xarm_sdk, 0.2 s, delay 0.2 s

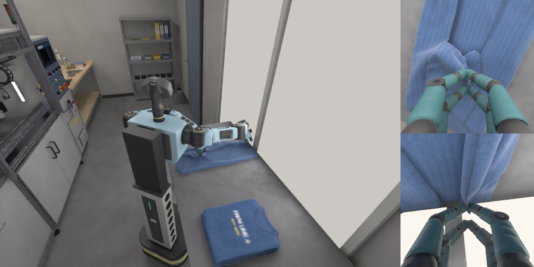R 640 -473 878, 38 -29 -88, 78 61 13, 0, tips 18 -6 131, 19 9 131, -19 6 132, -19 -4 132. L 309 -165 899, 20 -4 -98, -51 -85 -7, 0, tips 19 2 131, 19 -7 133, -19 -7 132, -19 7 132. Base. Camera -704 -573 1810, 77 32 -56, 38 -92 1
right.set_servo_cartesian([639.9, -473.2, 878.0, 171.4, 27.3, 124.1])
right.set_gripper_position(0)
right.move_thumb(17.8, -6.2, 131.2)
right.move_index(18.6, 8.9, 131.3)
right.move_middle(-18.6, 5.5, 131.9)
right.move_ring(-18.6, -3.6, 132.3)
left.set_servo_cartesian([308.7, -164.8, 899.3, -175.7, -10.7, -31.9])
left.set_gripper_position(0)
left.move_thumb(18.6, 2.0, 131.4)
left.move_index(18.6, -6.8, 132.6)
left.move_middle(-18.6, -7.3, 132.4)
left.move_ring(-18.6, 7.4, 132.5)
base.move(0.0, 0.0, 0.0)

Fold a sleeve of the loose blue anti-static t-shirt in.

right.set_servo_cartesian([635.1, -477.2, 859.7, 170.2, 26.8, 123.5])
right.move_thumb(18.2, 22.3, 111.6)
right.move_index(18.6, -31.6, 99.6)
right.move_middle(-18.6, -34.2, 98.0)
right.move_ring(-18.6, 37.7, 95.7)
left.set_servo_cartesian([297.1, -172.1, 869.0, -175.7, -11.9, -30.9])
left.move_thumb(18.0, -26.6, 110.7)
left.move_index(18.6, 34.7, 97.1)
left.move_middle(-18.6, 35.1, 96.7)
left.move_ring(-18.6, -35.0, 96.8)
